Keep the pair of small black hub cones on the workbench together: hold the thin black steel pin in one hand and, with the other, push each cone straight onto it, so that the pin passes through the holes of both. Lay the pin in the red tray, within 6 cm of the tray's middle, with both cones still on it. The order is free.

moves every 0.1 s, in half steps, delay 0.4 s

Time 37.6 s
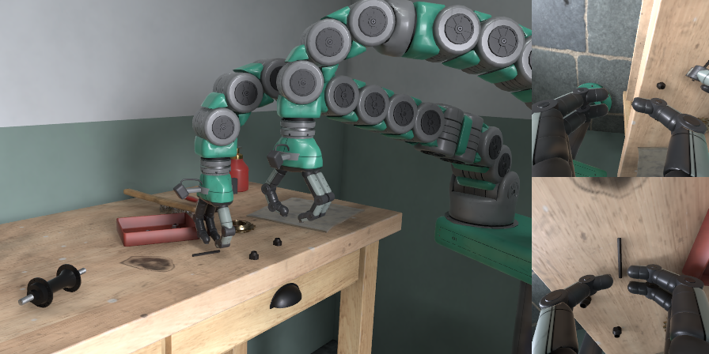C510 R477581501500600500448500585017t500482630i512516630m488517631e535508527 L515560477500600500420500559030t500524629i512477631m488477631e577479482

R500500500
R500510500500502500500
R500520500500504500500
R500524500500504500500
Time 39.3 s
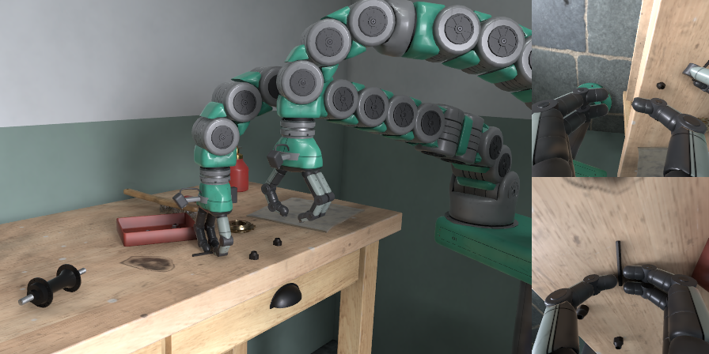C510 R477586501500600500450500586005t500488629i512510630m488510630e534510526 L515560477500600500420500559030t500524629i512477631m488477631e577479482

Rt500501498i500500499m500499499
R500498500t500502498i500499499
R500488500i500498499m500498499
R500480500
R502476500496496499500
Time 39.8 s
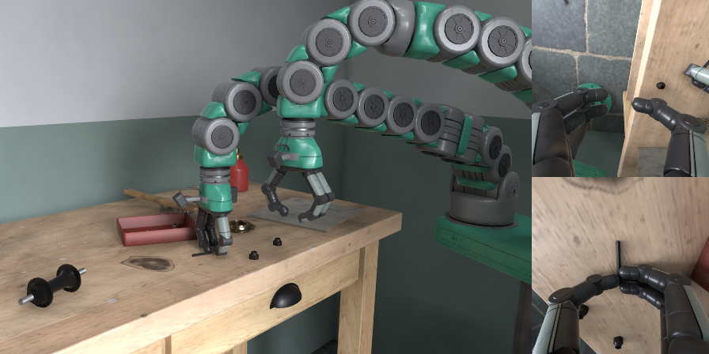C510 R477586501500600500450500587000t500490630i512507631m488506631e534510526 L515560477500600500420500559030t500524629i512477631m488477631e577479482

R503468503492490500500
R507456506485482501500
R512446509479476501500
R517440514475472502500
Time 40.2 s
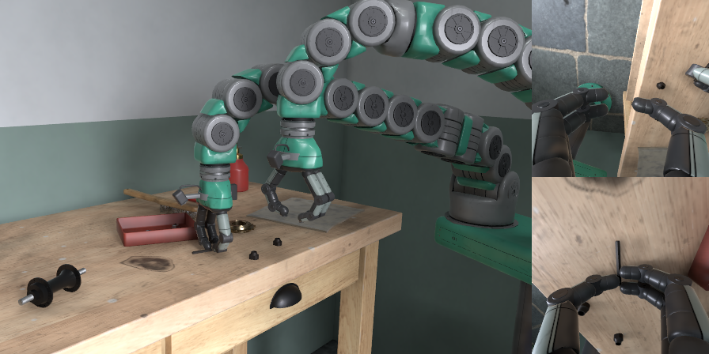C510 R477584501500600500450500587000t500490629i512507630m488507630e535509526 L515560477500600500420500559030t500524629i512477631m488477631e577479482

R521446523473470502500 L497502505
R530458531472470504500 L491504514
R536472541472470506500 L479508528
R545478547474472506500 L465510545
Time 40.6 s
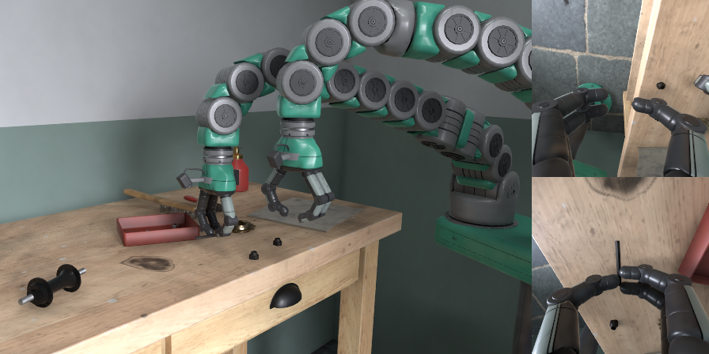C510 R479576502500600491440508580000t500490629i512507630m488507630e536499533 L515560477500600500420500559030t500524629i512477631m488477631e577479482

R547484554474472506500 L452516559
R547488554473472508500 L444528567
R547490556471472510500 L449542560e452568540
R549490556473472512500 L457558546
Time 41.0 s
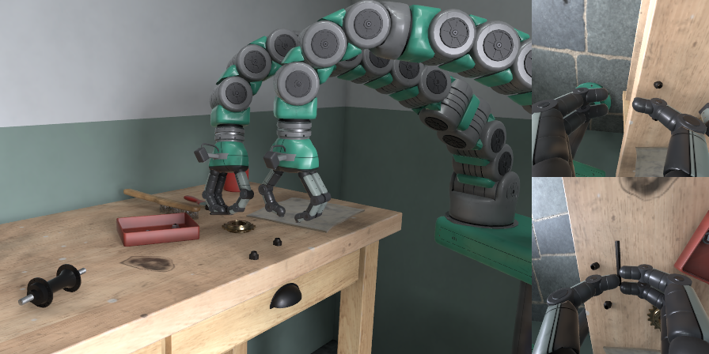C510 R484567507501596472425519563000t500490629i512507630m488507630e541485550 L513561480501600500420501559030t500524629i512477631m488477631e575481483

R549490554473474512500 L471556528
R549490554472474514500 L483546511
R549494556472474514500 L493526505
R547490556474474517500
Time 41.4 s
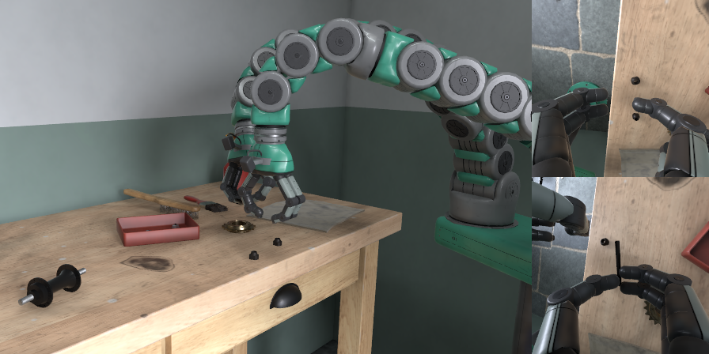C510 R494564518502589455413524543000t500490629i512507630m488507630e547478573 L502566492501600500420501560030t500524629i512477631m488477631e564495489

R549492554474476517500 L500502500
R547492554473478519500
R547492554473478519500e537532597
R546494551476480517500e532524583
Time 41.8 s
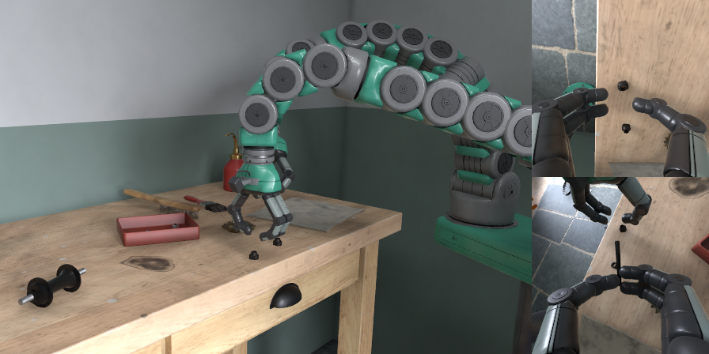C510 R504562529502579439404520522000t500490629i512507630m488507630e553479597 L498575495501600500420501559030t500524629i512477631m488477631e560503492

R537494545478484516500e526518565
R527496533485488511500e518516547
R514500522490492506500e508510527
Re502506511
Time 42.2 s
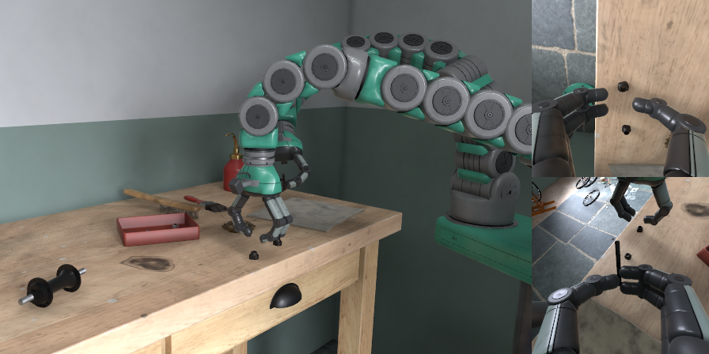C510 R514559539503566425400509504000t500490629i512507630m488507630e561486619 L498575495500600500420500559030t500524629i512477631m488477631e561502492

hold
hold
R500500500 L498508500
L494520501
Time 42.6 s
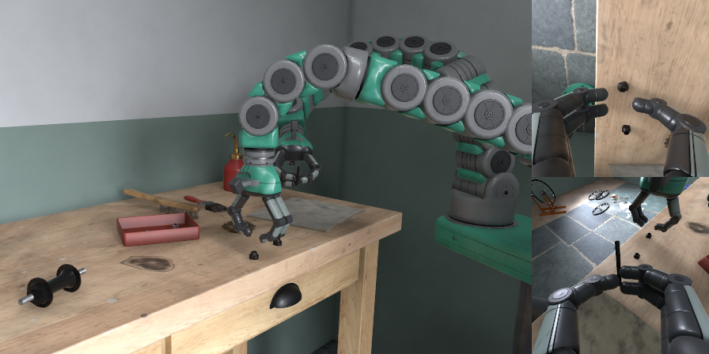C510 R520558545504558418400500495000t500490629i512507630m488507630e566488629 L498575495500600500420500559030t500524629i512477631m488477631e561502492

L492532500
L494540501
L496538499
L500530500
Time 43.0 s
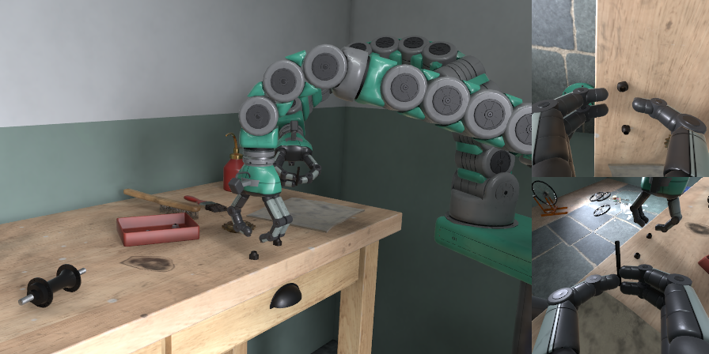C510 R520558546505557418400500494000t500490629i512507630m488507630e566489629 L498576495500600500420500559030t500524629i512477631m488477631e561503492

L500520500
L500516500
hold
hold
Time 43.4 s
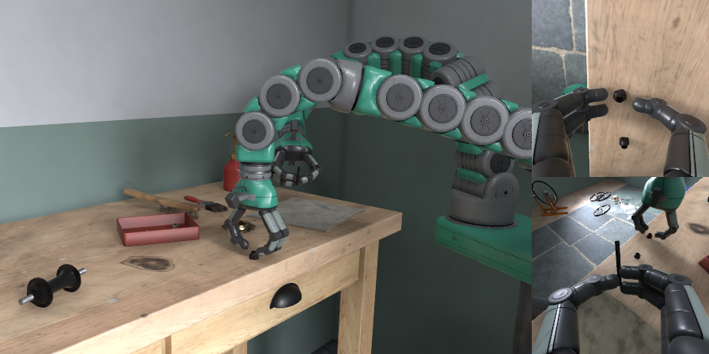C510 R520558546505557418400500494000t500490629i512507630m488507630e565489629 L497583495500600500420500559030t500524629i512477631m488477631e559507492

Lt500498500i500503500m500503500
Lt500496500i500505500m500505500
Lt500496500
Lt500496500i500505500m500505500
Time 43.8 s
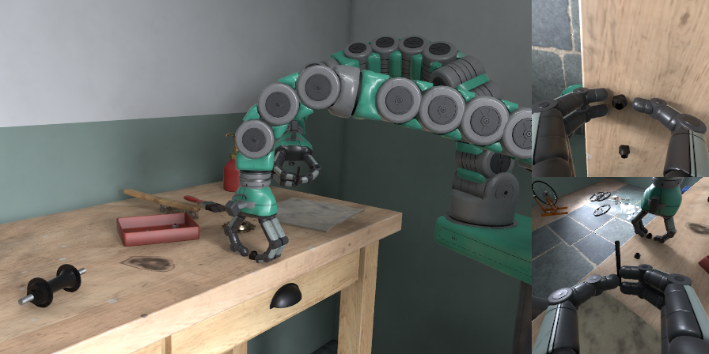C510 R520558546505557418400500494000t500490629i512507630m488507630e565489629 L497586495500600500420500559029t500524629i512477630m488477630e559508492

Li500505500m500505500
Lt500497500
Lt500497500i500504500m500505500
Lt500497500i500504500m500504500
Lt500497500i500504500m500504500
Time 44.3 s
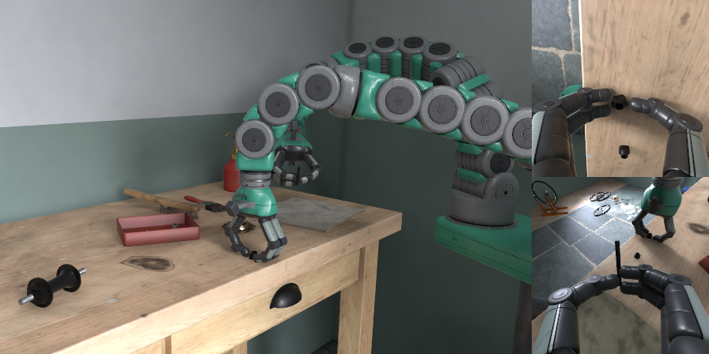C510 R520558546505557418400500494000t500490629i512507630m488507630e565489629 L497586495500600500420500559021t500520629i512482630m488482630e559508492

Lt500501500i500504500m500500501
Lt500500499i500500499m500501500
L500504500t500498499i500501499m500502499
L500502500t500497499
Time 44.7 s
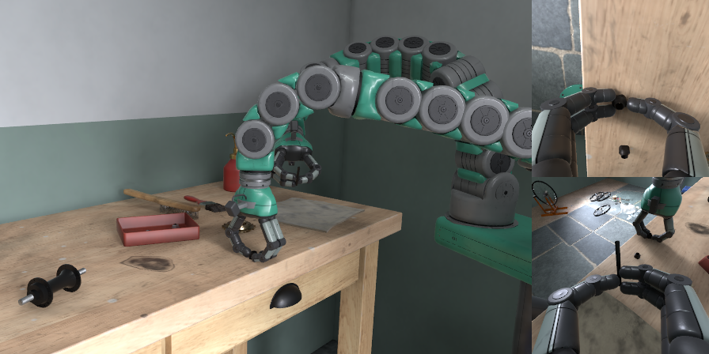C510 R520558546505557418400500494000t500490629i512507630m488507630e565489629 L497586495500600500420500559013t500517629i512487630m488487630e559508492

L500494500t500496499
L500484500i500502500m500502499
L502474500502500500500m500503499
L504464499506500501500
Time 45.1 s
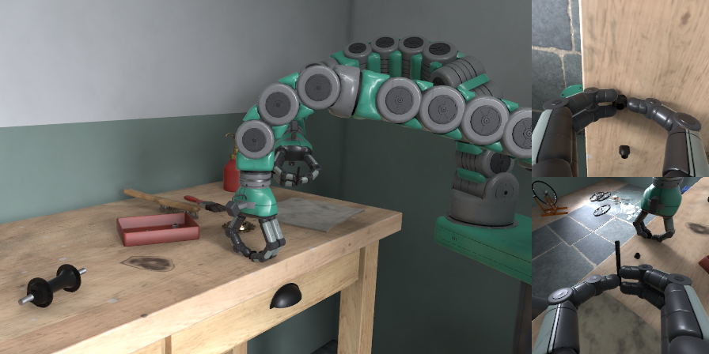C510 R520558546505557418400500494000t500490629i512507630m488507630e565489629 L497586495500600500420500559012t500517629i512488630m488488630e559508492

L510442500514502501500
L518420504522502501500
L528410521527502500500
L539414544531502499500
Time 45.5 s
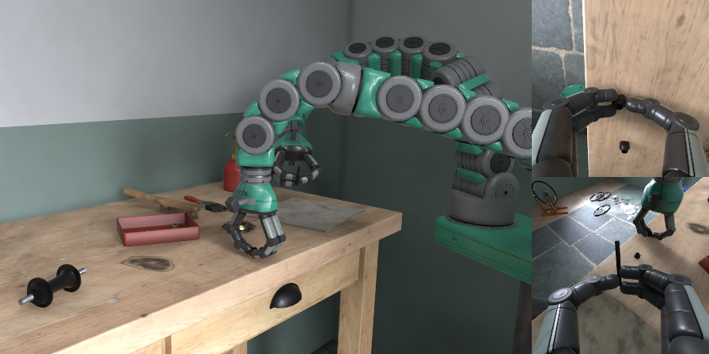C510 R520558546505557418400500494000t500490629i512507630m488507630e565489629 L497583495500600500420500560010t500515629i512488630m488488630e559506492

L545420562531502499500
L547426572531502501500
L548432577531502501500
L548432579531502501500
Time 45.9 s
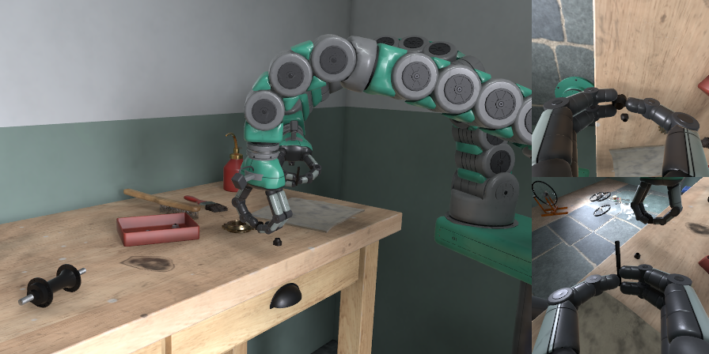C510 R520558546505557418400500494000t500490629i512507630m488507630e565489629 L500569497499599513420491560010t500515629i512488631m488488631e564495487

L548432579531502499500
L548438579531502499500
L542454575527502500500
L535474572522502501500
